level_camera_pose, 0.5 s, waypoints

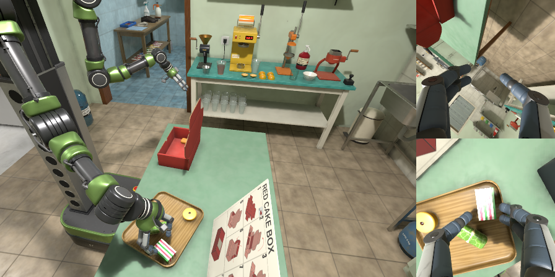R -126 691 349, 20 97 -16, -64 0 -77, 47, tips 0 -33 145, 12 32 147, -12 32 146. L -119 572 1242, 67 64 -36, -6 54 84, 51, tips 0 35 145, 12 -34 147, -12 -33 146. Base. Camera 1534, 2 61 79, 100 -4 0
R468673337520597484436500423047t500500500i500500500m500500500 L470643561567564464494554584051t500500500i500500500m500500500 B500500500

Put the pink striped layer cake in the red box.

R468682338521597484439500421048 L470643561567565464494554584051
